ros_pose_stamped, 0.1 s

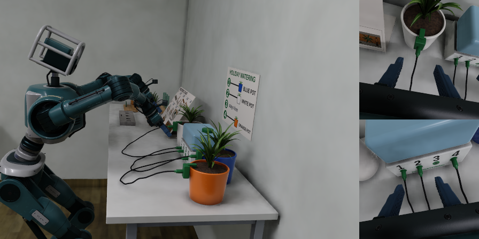R 566 -24 137, 67 1 -74, 0 -100 -1, 60. L 545 205 204, 67 -2 -74, 0 -100 2, 59. Base. Camera 284 -1628 584, 20 95 -23, 98 -18 8
right_pose: {position: {x: 0.5657, y: -0.0237, z: 0.1370}, orientation: {x: -0.934, y: 0.002, z: -0.358, w: 0.005}}
right_gripper: {position: 0.0601}
left_pose: {position: {x: 0.5445, y: 0.2054, z: 0.2035}, orientation: {x: 0.932, y: 0.001, z: 0.361, w: 0.009}}
left_gripper: {position: 0.0595}
base: {forward: 0.0000, left: 0.0000, turn_left: 0.000}

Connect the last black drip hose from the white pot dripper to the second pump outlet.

right_pose: {position: {x: 0.5491, y: -0.0247, z: 0.1690}, orientation: {x: -0.935, y: 0.002, z: -0.356, w: 0.004}}
left_pose: {position: {x: 0.5273, y: 0.2053, z: 0.2355}, orientation: {x: 0.932, y: -0.003, z: 0.362, w: 0.010}}
base: {forward: 0.0002, left: 0.0000, turn_left: 0.000}
